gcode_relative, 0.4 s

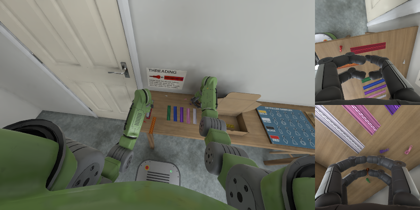R 626 -251 19, 0 0 -100, 73 68 1, 0, tips 18 -8 130, 18 5 130, -18 9 131, -18 -9 131. L 492 130 75, 26 0 -96, 95 -16 26, 0, tips 0 0 147, 18 -11 108, -18 -11 109, -18 11 109. Base. Camera 104 9 750, 54 7 -84, 13 -99 0

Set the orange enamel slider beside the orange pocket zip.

T1 G91 G1 X-16.7 Y35.3 Z4.7 A-0.4 B-0.2 C30.7 S0.4
T2 G91 G1 X0.0 Y0.3 Z0.0
